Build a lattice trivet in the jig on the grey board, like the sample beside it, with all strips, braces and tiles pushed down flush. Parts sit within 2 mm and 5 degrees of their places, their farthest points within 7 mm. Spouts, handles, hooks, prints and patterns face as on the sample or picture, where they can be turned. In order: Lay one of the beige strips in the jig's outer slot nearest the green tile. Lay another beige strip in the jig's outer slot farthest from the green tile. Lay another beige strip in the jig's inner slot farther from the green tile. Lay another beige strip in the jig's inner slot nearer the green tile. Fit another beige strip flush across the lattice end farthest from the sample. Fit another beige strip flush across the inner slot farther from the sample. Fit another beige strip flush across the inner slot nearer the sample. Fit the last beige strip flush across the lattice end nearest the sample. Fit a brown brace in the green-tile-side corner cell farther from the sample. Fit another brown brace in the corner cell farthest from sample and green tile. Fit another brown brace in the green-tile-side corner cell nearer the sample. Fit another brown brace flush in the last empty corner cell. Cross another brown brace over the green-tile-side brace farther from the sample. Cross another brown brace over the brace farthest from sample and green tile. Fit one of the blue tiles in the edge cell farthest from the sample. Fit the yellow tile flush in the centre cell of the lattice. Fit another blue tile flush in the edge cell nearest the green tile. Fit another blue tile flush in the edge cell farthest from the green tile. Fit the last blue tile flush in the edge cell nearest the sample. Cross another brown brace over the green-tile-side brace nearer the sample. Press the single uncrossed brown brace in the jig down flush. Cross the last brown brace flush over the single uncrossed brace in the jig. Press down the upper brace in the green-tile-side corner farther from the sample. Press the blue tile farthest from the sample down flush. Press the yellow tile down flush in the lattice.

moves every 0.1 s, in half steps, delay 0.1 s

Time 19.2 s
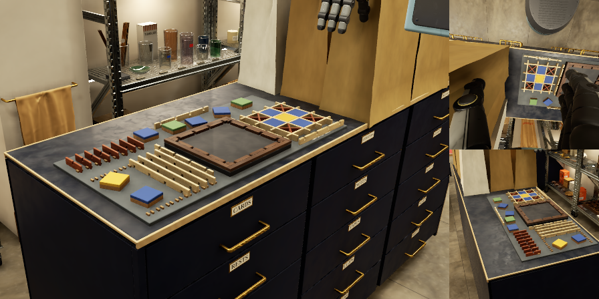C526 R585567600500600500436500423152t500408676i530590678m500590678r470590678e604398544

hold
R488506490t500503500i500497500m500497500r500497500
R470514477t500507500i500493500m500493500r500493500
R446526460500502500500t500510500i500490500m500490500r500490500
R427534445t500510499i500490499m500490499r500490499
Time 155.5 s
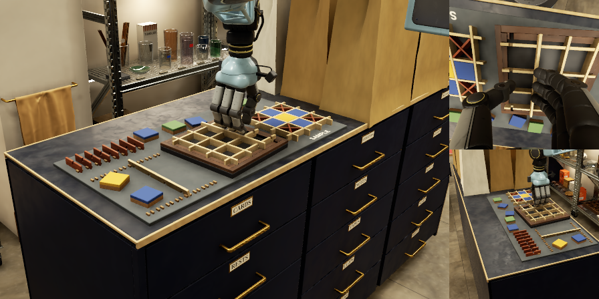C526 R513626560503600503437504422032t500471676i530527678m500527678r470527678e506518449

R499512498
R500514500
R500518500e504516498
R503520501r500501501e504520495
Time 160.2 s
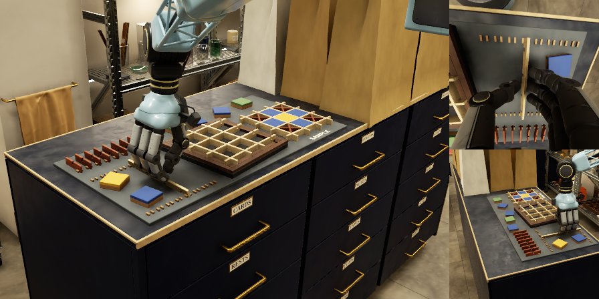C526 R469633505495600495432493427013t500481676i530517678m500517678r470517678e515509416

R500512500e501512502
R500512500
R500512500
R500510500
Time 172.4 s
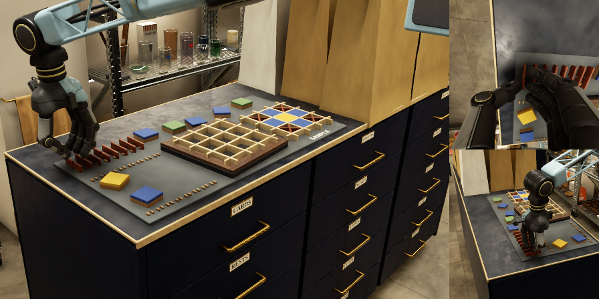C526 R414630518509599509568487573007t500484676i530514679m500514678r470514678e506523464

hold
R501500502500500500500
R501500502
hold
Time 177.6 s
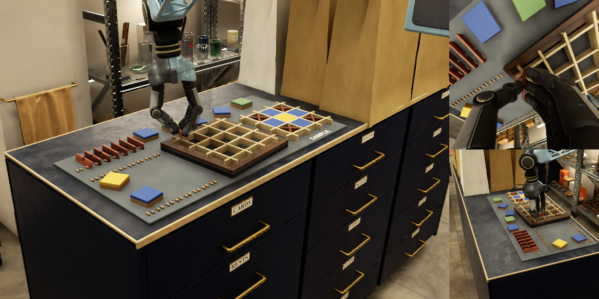C526 R480624546513599491598489517000t500488675i530510678m500510678r470511678e504508453

R538512517498510496500e499508516
R517508507499504498500
hold
hold
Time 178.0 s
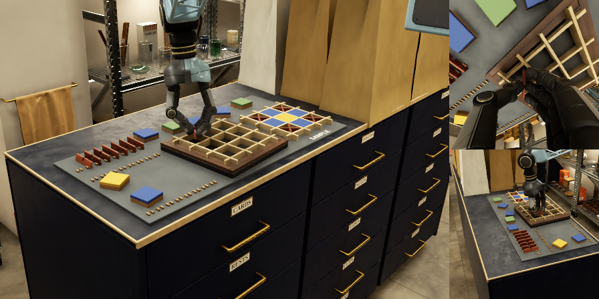C526 R484626548514598489598488513000t500488675i530510678m500510678r470511678e504509455

hold
R500500500500502500500t500518491i500488495
R501504502500506504500
R502508504499508507500
R502508504498504505500
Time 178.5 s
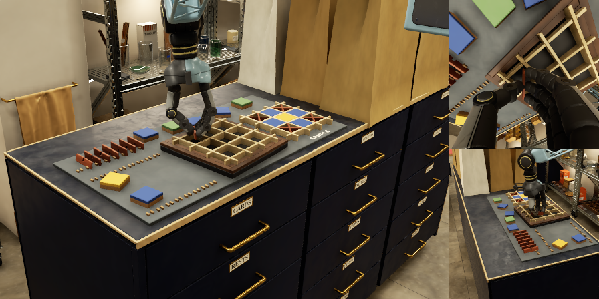C526 R485627549511599489599490509000t500488675i530510678m500510678r470511678e504508456

R501506502
R499504503
R500502504
R500502504
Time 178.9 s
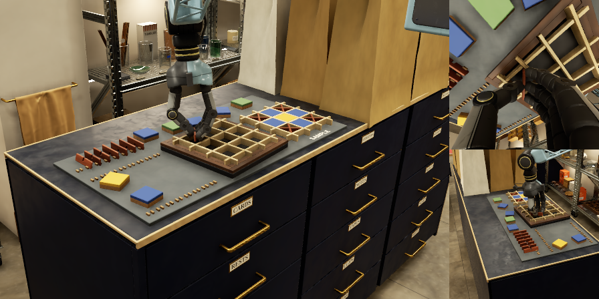C526 R485628549510599488599491509000t500488675i530510678m500510678r470511678e504508457

R501502502504500500500
R501504497512500501500
R500504496516500501500
R500504496516500501500t500518492r500487494e510518453
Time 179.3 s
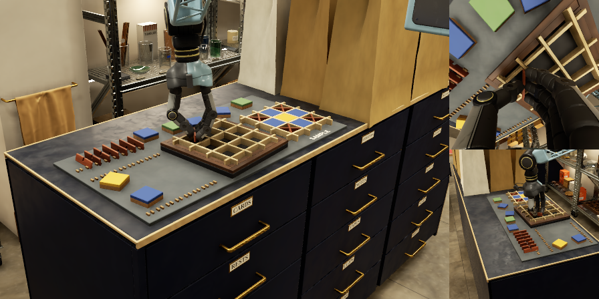C526 R484628549510599493599491509000t500488675i530510678m500510678r470511678e504509454

R500504496513500503500
R501504497507500501500
R501504497
R502506499
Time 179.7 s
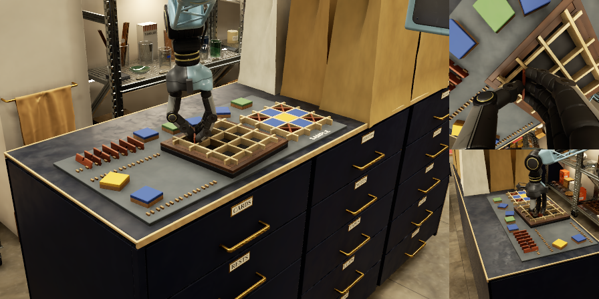C526 R484629549509600501599491508000t500488675i530510678m500510678r470510677e506511447

R502508499
hold
hold
R500506500t500510496i500494498m500494498r500493498
R500504500t500501500i500499500m500499500r500499500
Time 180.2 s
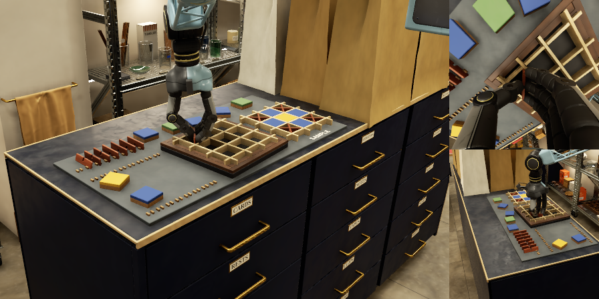C526 R484629549509600501599491508000t500487675i530510678m500511678r470511678e506512447

Rt500499500i500501500m500501500r500501500
R502502499
R502490499t500499500i500501500m500501500r500501500
R500476500i500501500m500501500r500501500
R498464501500500504500t500496500i500505500m500505500r500505500e498474492
R493466499500498509500t500490500i500511500m500510500r500510500e498474492
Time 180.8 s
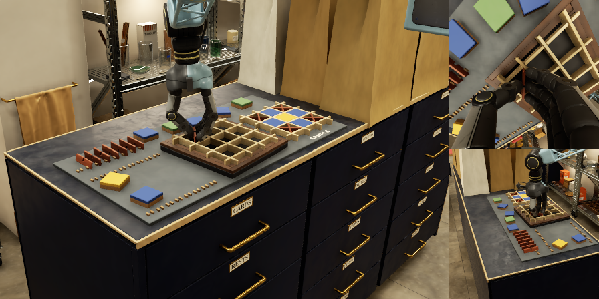C526 R484626549509600500599491508004t500485676i530512678m500512678r470512678e505508446

R483480497499498512500t500488500i500512500m500512500r500512500e499480494
R470492498498498514500t500487500i500512500m500512500r500512500e498482501
R471500497497496517500t500492500i500508500e497486508
R483502497497496517500e498488505
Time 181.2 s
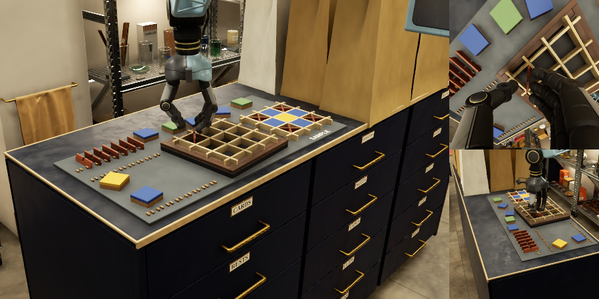C526 R480622548500600500600500510029t500473676i530525678m500525678r470525678e505504446

R494502501499498512500t500498500m500502500
R498504501
R500506500
R502506499
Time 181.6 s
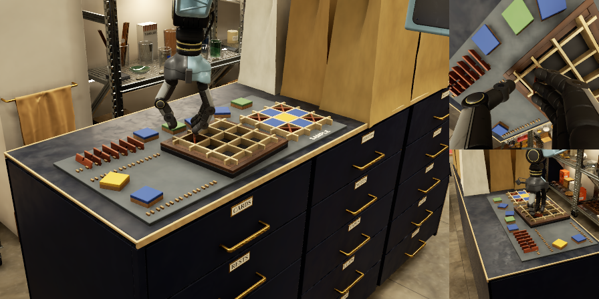C526 R478623548493600499599507511034t500470676i530528678m500528678r470528678e505504446

R502504499
R500504500
R500506500
R501506502
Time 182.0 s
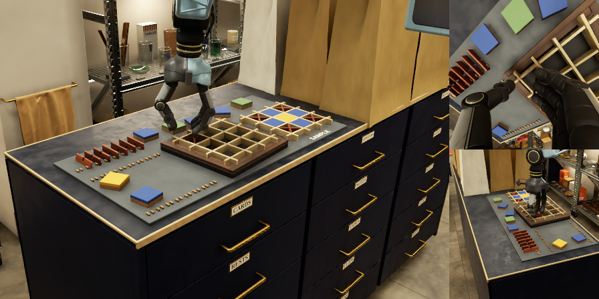C526 R478624548493600499599507511035t500470676i530528678m500528678r470528678e505504447

R501506502
R500506500
R500510500
R500512500
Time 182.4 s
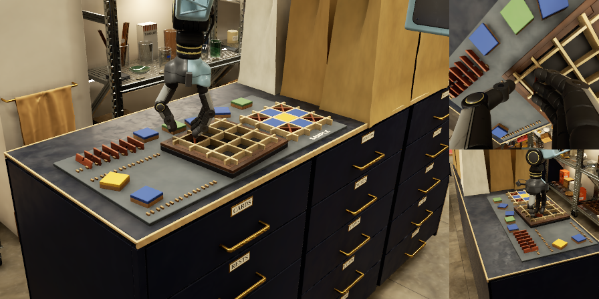C526 R478625548494600499599506511034t500470676i530528678m500527678r470528678e505505447

R500514500
R500514500
R500514500i500501501m500501501
R500514500r500500501e501512502
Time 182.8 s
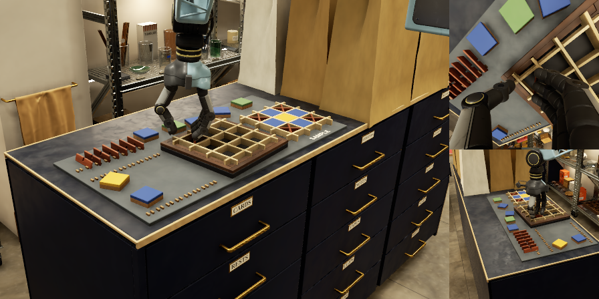C526 R478627548494600499599506511034t500470676i530528678m500528678r470528678e505505447

R500514500m500501501e501514502
R500514500e501512502
R500512500
hold
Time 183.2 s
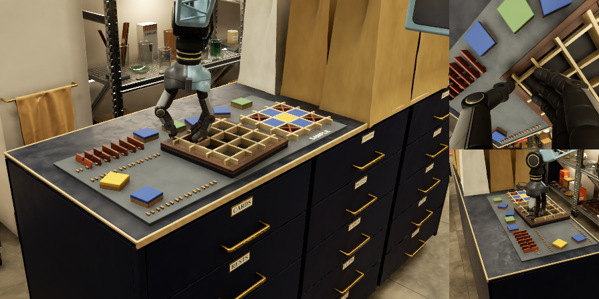C526 R478628548494600499599506511034t500470676i530527678m500527678r470527678e505507447

hold
R500514500499500503500m500503500r500502500
R500518500m500503501r500502501
hold
Ri500503501m500504501r500503501
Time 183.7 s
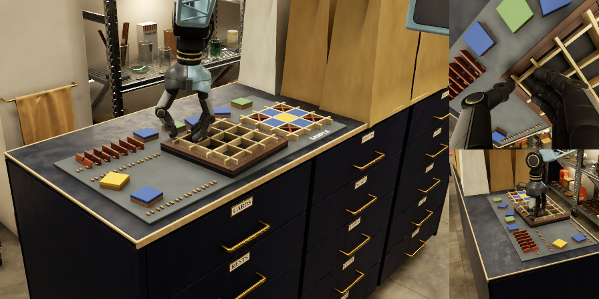C526 R479628548494600499599506511033t500470676i530527677m500526677r470526677e505507448

Rm500505501
Rm500505502r500504502
Ri500504502m500505502r500504502
Rm500506502
R497512499t500501500i500502502m500502502r500502502
R495494498499498503500t500505500i500497501m500497501r500497501
R486476494501496502500t500508501i500493501m500493501r500493501e500486491
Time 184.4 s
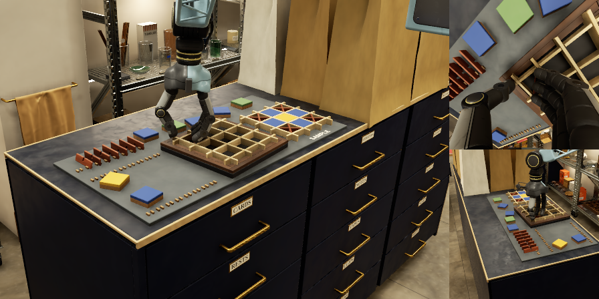C526 R478628548494600499599506511034t500470676i530527678m500527678r470527678e505507448

R452472480502484499500t500511500i500489500m500489500r500489500e503494483
R417478464502472495500t500505500i500496500m500497500r500497500e503506485
R391492454502464490500t500507498i500496499m500496499r500496499e502514495
R382498452504462489500t500501500i500498500e502522499
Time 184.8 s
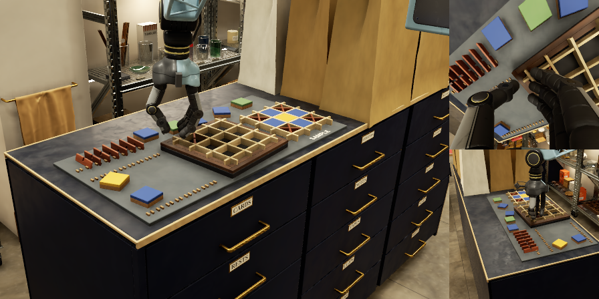C526 R467624543497600499597503524017t500479676i530520678m500520678r470520678e505507445

R378500450504460491500t500504500i500495500m500494500r500494500e501528506
R379500447505460493500t500507498i500496499m500496499r500496499e500530513
R382502448505460493500t500500501i500499500m500499500r500499500e500530522
R383500452505460493500t500499500i500499500m500499500r500499500e498530537
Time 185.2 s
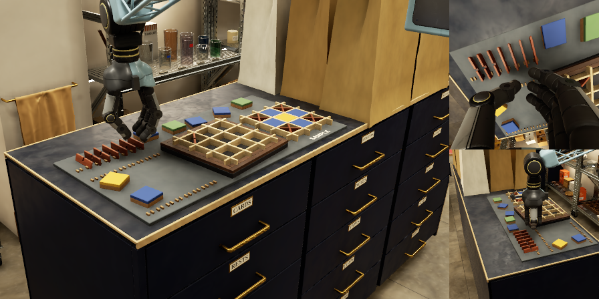C526 R442624533505600503586495551008t500484675i530515678m500515678r470515678e506513448

R395506457504464494500t500505498i500496499m500496499r500496499e501532547
R409514461504468495500t500500501i500499500m500500501r500500501e499534555
R437528474504478498500t500502500i500499500m500499500r500499500e500534549
R463534485503486501500t500506498i500497499m500497499r500497499e502530535
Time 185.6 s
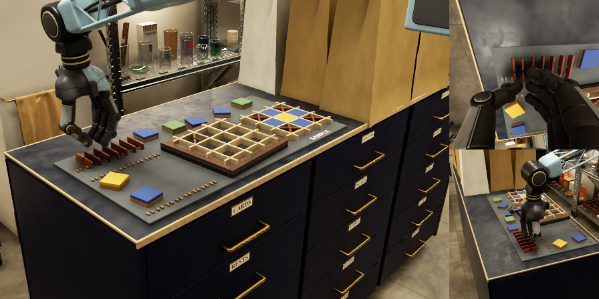C526 R421626524509599508571488570006t500485675i530513678m500514678r470514678e506520459

R487526496t500499500i500501500m500501500r500500501
R496510502499498503500t500498501m500501501r500501501
Ri500502501m500502501r500502501
hold
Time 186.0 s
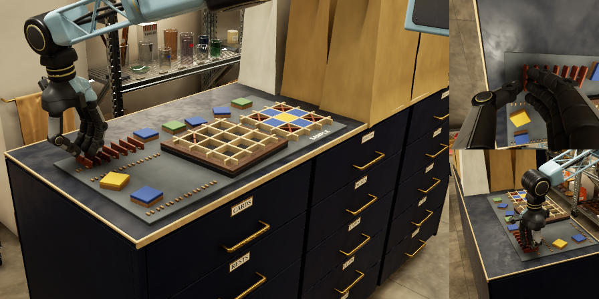C526 R418630523509599509568487573004t500486675i530513677m500513678r470513678e506523461

hold
R501504502
R501506506
R500510509
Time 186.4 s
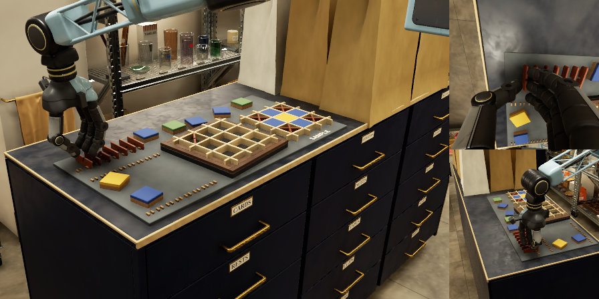C526 R418630524509599509568488573007t500484676i530514678m500514678r470514678e506523462

R499510507
R500512504
R499510503
R501512502
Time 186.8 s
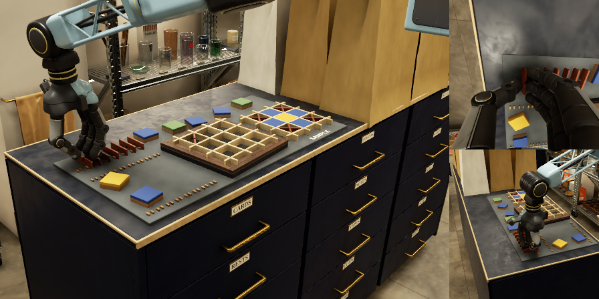C526 R418633525509599509568488573007t500484676i530514678m500514678r470514678e506524464

R500512500
R499512498
R499510498
R499510498
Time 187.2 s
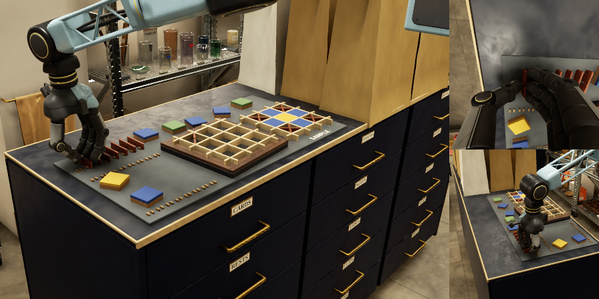C526 R418635525508599509568488573007t500484676i530514678m500514678r470514678e506526465

hold
hold
hold
hold
